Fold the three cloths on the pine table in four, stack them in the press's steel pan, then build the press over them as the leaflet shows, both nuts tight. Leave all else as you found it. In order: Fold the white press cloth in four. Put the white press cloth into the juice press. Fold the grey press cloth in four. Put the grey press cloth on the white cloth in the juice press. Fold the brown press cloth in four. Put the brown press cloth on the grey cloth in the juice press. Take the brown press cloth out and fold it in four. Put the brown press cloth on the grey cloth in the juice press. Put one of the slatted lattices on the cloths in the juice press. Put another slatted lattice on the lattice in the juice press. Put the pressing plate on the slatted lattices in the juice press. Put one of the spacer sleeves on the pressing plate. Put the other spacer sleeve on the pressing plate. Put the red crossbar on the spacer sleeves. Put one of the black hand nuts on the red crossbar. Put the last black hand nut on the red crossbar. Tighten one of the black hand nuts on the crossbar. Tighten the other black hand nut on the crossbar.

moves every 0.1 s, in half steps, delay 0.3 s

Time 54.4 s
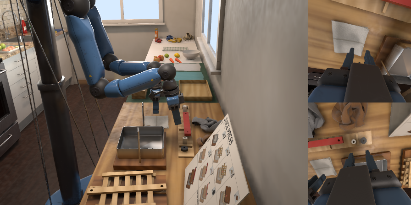C523 R522640522520598500498501400036e436605540 L498653581500600500498500400040e434598628

L514482578501500499506
L513486571501500499500
L509490564501500501504
L508494551
L505496537
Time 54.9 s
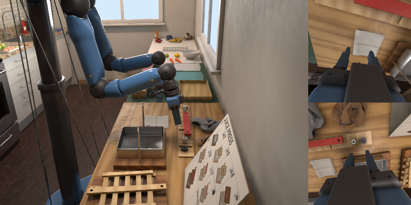C523 R522640522520598500498501400036e436605540 L503646603501600499497499400056e431601637

L502498520
hold
hold
hold
R498498518 L500496517500506497497
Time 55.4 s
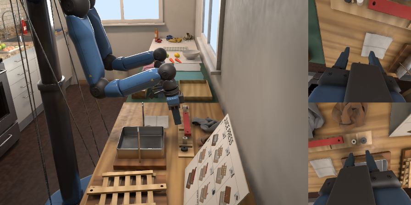C523 R522640522520598500498500400036e436605540 L504645614500600499498499400060e431602641

R498500541500500500503 L499494537500514497495
R495500561500500503500 L499492554501522496500
R493500573500500506505 L499490562502526493500
R491504583 L499488568502530493496
R489506589501500504506 L499488571503532494493
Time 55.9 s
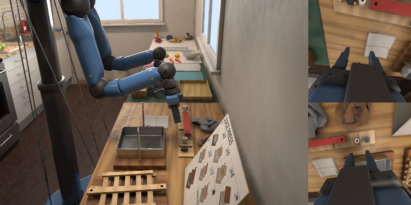C523 R522640528520598500498500400036e435605541 L504644619502600500490500400058e429603643

R484506590500500506500 L496488568503532494500
R481508590498500507500 L496488565503532494497
R476514593498500507500 L495488564503532494500
R473518596498500507503 L496488562503532494497
R469524594496500507500 L493490559504534496500
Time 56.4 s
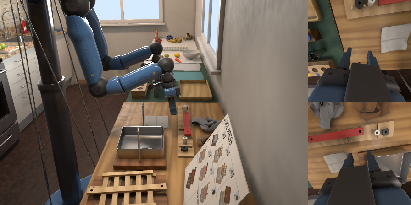C523 R518642552515599499498499400042e433606545 L503641638508600499461503408045e423605648

R467526590496500507500 L495490555504534496500
R466528586497500508500 L495492549506532494500
R466530580497500508500 L495494544506530494500
R468532576498500507500 L495494538504526496500
R469534574499500504500 L495494535503524497497
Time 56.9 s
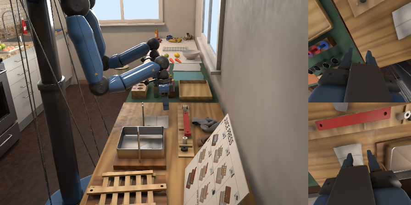C523 R510648578508600495498495400045e433606550 L502638654513599499434507425042e419605652

R468538570497500506500 L495494532503522497500
R468542562498500507500 L497496528504522496500
R478542546500500506500 L498498518506520497500
R485540531499500504500 L500498508504516499500
R491536517 L500498503501508499500
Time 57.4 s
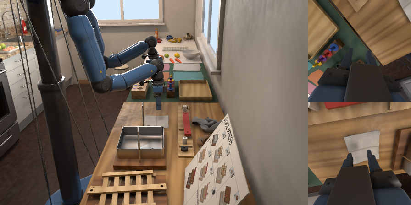C523 R501658598502600491498491400045e435605556 L501637664516599499419513443039e417606653

R496532510
R497526506
R499518501
hold
R500502500
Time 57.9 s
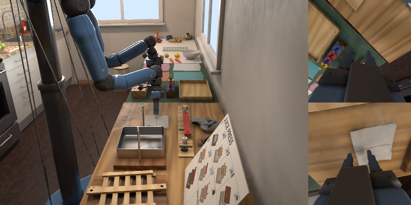C523 R498669605499599490498490401045e437604559 L501637666517598499414515452039e416606653

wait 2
R499502499
R499508499
R500512500
R500514500
R500516500
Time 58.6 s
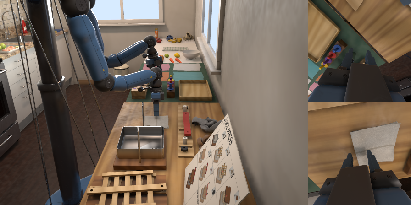C523 R497670605500599490498490401045e437604559 L500637666517598499414515452039e416606653

R500516500
R500512500
R500508500
hold
hold
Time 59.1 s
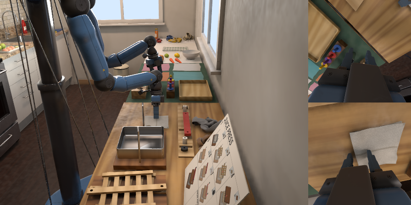C523 R497675605499599490498490401045e437604560 L500637666517598499414515452039e416606653

hold
R500500497500500500493
R499500493500500500485
R499498490
R500498492500500500478
R500500492
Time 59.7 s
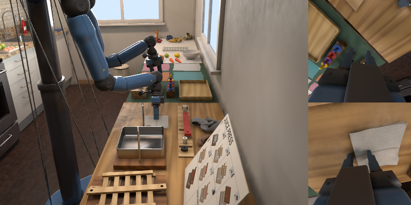C523 R498676604499599490498490401045e437604560 L500637666517598499414515452039e416606653

R499500493500500500490
R499500493500500500492
R500500492500500500490
R500500489500500500490
R499498490
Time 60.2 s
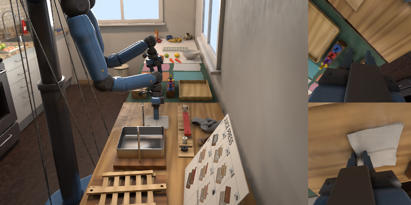C523 R497676602499600490498490401023e436604558 L500637666517598499414515452039e416606653

R499500493500500500493
R499502496500500500493
R499500499500502500493
R499502499500502500495
R500506500500500500500
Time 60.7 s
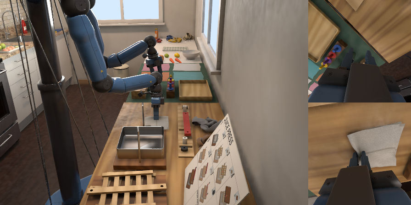C523 R497675600500600490498490400013e435604557 L500637666517598499414515452039e416606653

hold
hold
hold
hold
R497508500
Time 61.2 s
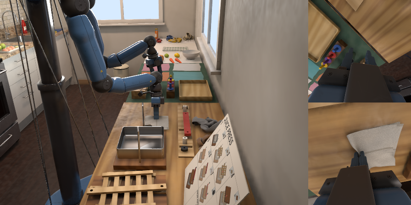C523 R498674600500599490497490401003e435604557 L500637666518598499414515452039e416606653

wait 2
R499498499
R497488497
R499476496
R499464493
R500458489
